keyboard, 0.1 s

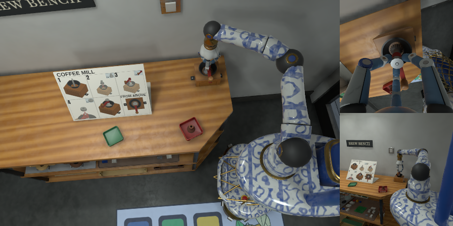R 123 1145 690, 1 100 0, 75 -1 -66, 27, tips 0 -20 147, 20 12 147, -19 11 147. Base. Camera 1294, -6 94 35, 100 6 0

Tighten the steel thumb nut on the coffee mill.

> e1 x5 thumb 0 1 0 middle -3 2 0
